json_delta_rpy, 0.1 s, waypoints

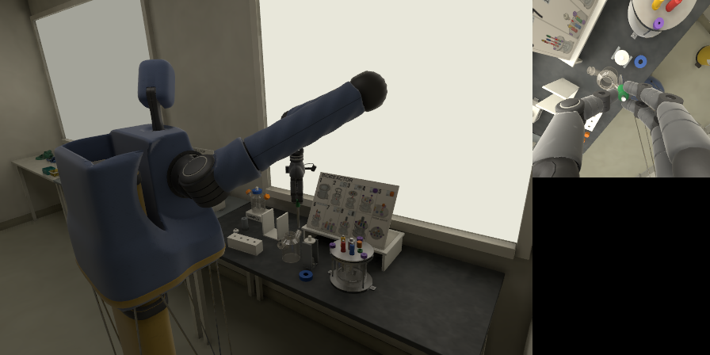R 602 -127 351, -1 0 -100, -78 -63 1, 5, tips 0 -15 175, 15 12 178, -15 12 177. Base. Camera -448 -1109 954, 63 71 -33, 73 -68 -6

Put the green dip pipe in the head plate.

{"arm": {"position": {"x": 23.2, "y": -98.1, "z": 20.0}, "rotation": {"roll": -0.5, "pitch": 0.0, "yaw": 0.3}, "grip": 0.00, "thumb": {"thumb_x": 0.0, "thumb_y": 12.4, "thumb_z": -5.5}, "index": {"index_x": 0.0, "index_y": -8.9, "index_z": -4.1}, "middle": {"middle_x": 0.0, "middle_y": -8.9, "middle_z": -3.8}}, "base": {"forward": -0.1, "left": 0.1, "turn_left": 0.0}}
